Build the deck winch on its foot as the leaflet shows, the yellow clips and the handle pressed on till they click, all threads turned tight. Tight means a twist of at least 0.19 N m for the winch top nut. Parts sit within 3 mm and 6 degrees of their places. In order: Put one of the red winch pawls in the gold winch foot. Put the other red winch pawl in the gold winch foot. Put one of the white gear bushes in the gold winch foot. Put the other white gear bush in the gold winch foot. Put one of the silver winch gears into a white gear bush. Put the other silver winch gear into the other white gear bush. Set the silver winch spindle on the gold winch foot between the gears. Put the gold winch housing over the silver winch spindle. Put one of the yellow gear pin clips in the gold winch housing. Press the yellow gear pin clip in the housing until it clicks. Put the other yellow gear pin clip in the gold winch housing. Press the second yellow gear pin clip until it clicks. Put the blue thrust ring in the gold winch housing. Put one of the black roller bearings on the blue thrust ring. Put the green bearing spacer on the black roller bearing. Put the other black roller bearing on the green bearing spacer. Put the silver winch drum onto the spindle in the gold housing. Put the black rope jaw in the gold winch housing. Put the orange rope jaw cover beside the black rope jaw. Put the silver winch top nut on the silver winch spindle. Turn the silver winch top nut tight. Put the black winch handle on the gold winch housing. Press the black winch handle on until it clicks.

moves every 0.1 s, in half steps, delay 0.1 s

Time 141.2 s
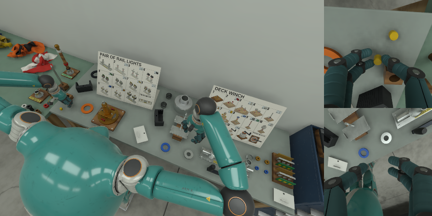C555 R550674337500600500568500427038t500472646i512527647m488526646e564628264 L364731412503600509407500538014t500515645i512481647m488487647e312634368

Lt500498500
L504498499t500497500
L521488498500510500500
L539476499500526500500
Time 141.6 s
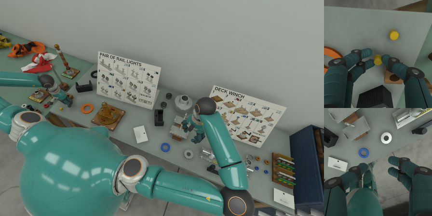C555 R549674337500600500568500427038t500472646i512527647m488526646e564628265 L365730412503600509408500538013t500515646i512481647m488487647e312634368

L547470501500548500500
L547472501500566500500
L545472499500574500500
L543472498500574502500
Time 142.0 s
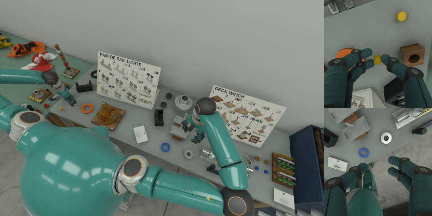C555 R549674337500600500568500427038t500472646i512527647m488526646e564628265 L374724412506600507429500570013t500514646i512481647m488487647e313635371

L543474500500574502500
L545474500500576500500
L545474499500576500500
L545474499502574500500
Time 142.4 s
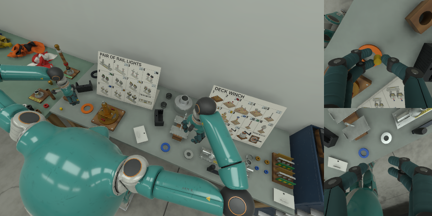C555 R549674337500600500568500427038t500472646i512527647m488526646e564628265 L384718411508600502477499597013t500514646i512481647m488487647e316637377

L545474499502574500500e526504536
L545474499500576500500
L545474500500576500500
L545476499500574500500
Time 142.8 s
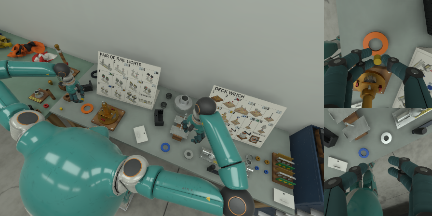C555 R549674337500600500568500427038t500472646i512527647m488526646e564628265 L394713411508600498532499595013t500514646i512481647m488487647e321639384

L545478499500574500500
L547476499500576500500
L547476499500576500500
L547476497500576500500
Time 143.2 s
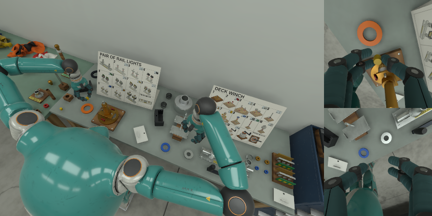C555 R549674337500600500568500427038t500472646i512527647m488526646e564628265 L403708411506600494577499563013t500514646i512481647m488487647e328641392

L545478497502574500500e546502535
L547478497502574500500e548498534
L547478497500576500500
L547478497500576500500
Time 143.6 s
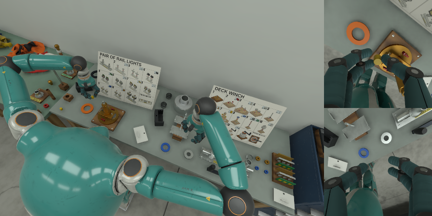C555 R549674337500600500568500427038t500472646i512527647m488526646e564628265 L413703410502600492599499513013t500514646i512481647m488487647e338642400

L547482497500574500500
L547480497500574500500
L548480495500574500500
L548482493500576500500
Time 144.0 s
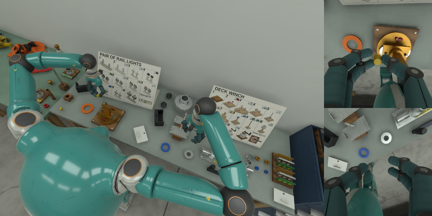C555 R549674337500600500568500427038t500472646i512527647m488526646e564628265 L423698410497600492591499459013t500514646i512481647m488487647e350644406

L550484493500576500500e558496517
L549486491500574500500
L549488487500574500500
L548494483500576500500
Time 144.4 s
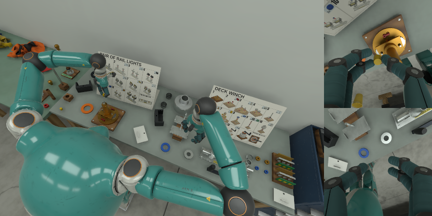C555 R549674337500600500568500427038t500472646i512527647m488526646e564628264 L434695408493600495555499417013t500514646i512481647m488487647e363643410

L545500478500576500500
L540508473500574500500
L528520469500574500500
L515530464500576500500
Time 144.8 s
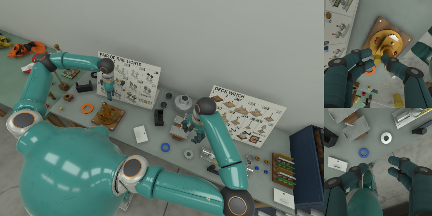C555 R549674337500600500568500427038t500472646i512527647m488526646e564628265 L443696403491600499503499400013t500514646i512481647m488487647e374645413

L505538464500576500500e511518504
L498540467500574500500e506518503
L496544467498570502500e504524503
L496546467498564502500
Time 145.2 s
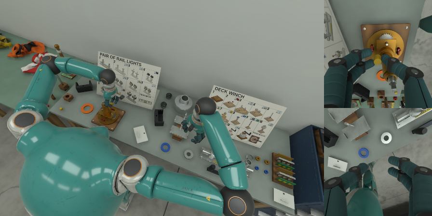C555 R549674337500600500568500427038t500472646i512527647m488526646e564628265 L444704396491600504450499414013t500514646i512481647m488487647e378649413

L495552471500540500500
L496550477
L498532487
L501512496
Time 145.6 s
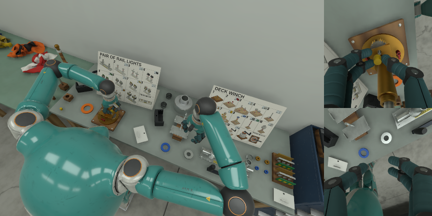C555 R549674337500600500568500427038t500472646i512527647m488526646e564628264 L443714390492600505430498428013t500514646i512481647m488487647e379655414

hold
hold
L493508503496500501500
L489514502491500502500
L491512502
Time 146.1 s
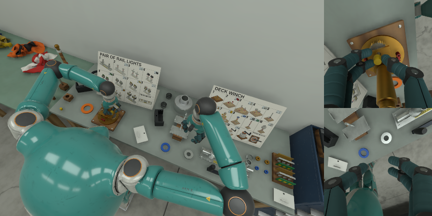C555 R550674337500600500568500427038t500472646i512527647m488526646e564628264 L443715390492600504430498428013t500514646i512481647m488487647e378657414

L498506502
L502506500
L502508498
L500508498
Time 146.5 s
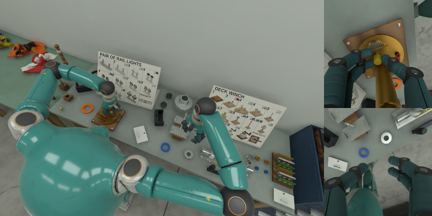C555 R549674337500600500568500427038t500472646i512527647m488526646e564628265 L442717390491600502431495428013t500514646i512481647m488487647e377658413

L500506500
hold
hold
L500500500
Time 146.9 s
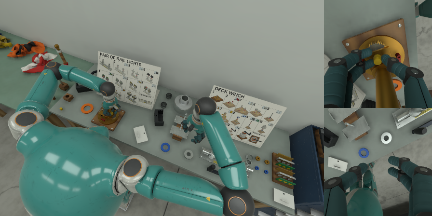C555 R549674337500600500568500427038t500472646i512527647m488526646e564628265 L442719390491600502431495428013t500514646i512481647m488487647e377659413

hold
hold
L500504500
L500508500
